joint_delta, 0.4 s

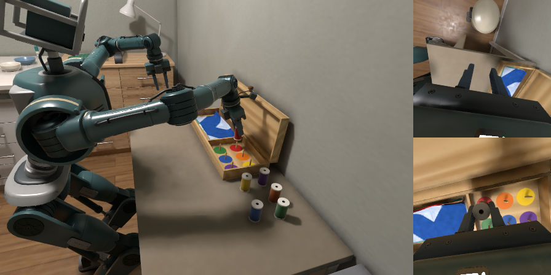R joints 105 12 -106 62 -87 72 -130, 636 -66 894, 34 0 -94, 1 -100 0, 31. L joints 131 70 -110 121 104 -94 -41, 386 301 968, 17 0 -98, 98 0 17, 36. Torso joints 262. Base. Camera 230 -833 1354, 29 81 -51, 95 -30 5

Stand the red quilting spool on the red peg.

R495507496515494492509494 B500500500
